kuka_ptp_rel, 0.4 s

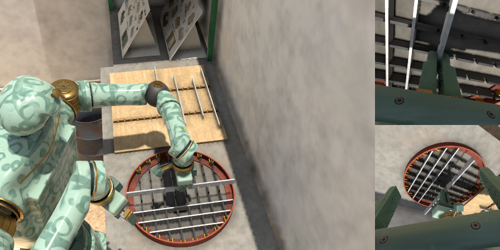R joints 131 47 -84 120 156 -106 49, 370 -129 311, 10 26 -96, -89 45 3, 110. L joints 91 28 -80 95 124 -119 126, 504 112 86, 0 1 -100, -33 94 1, 5. Torso joints 301. Base. Camera 612 -595 1176, -9 67 -74, 98 17 3

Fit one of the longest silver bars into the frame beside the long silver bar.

R: PTP_REL {A1 -0.01, A2 0.06, A3 0.01, A4 0.03, A5 0.01, A6 -0.01, A7 -0.02}
L: PTP_REL {A1 -3.19, A2 -0.91, A3 -0.29, A4 -0.93, A5 -4.43, A6 2.35, A7 -1.59}
L: GRIP(0.0)
